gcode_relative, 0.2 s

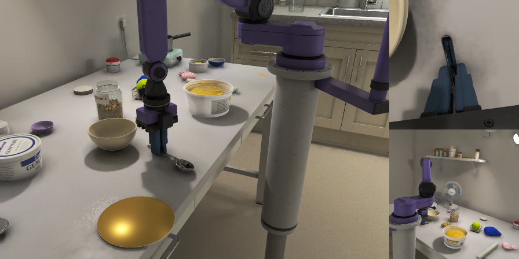R 375 -53 12, 0 0 -100, -94 -35 0, 10. Camera 573 744 462, -32 -84 -43, -94 35 0

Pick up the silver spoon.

G91 G1 X0.0 Y0.0 Z6.5 A0.0 B0.0 C0.0 S0.0
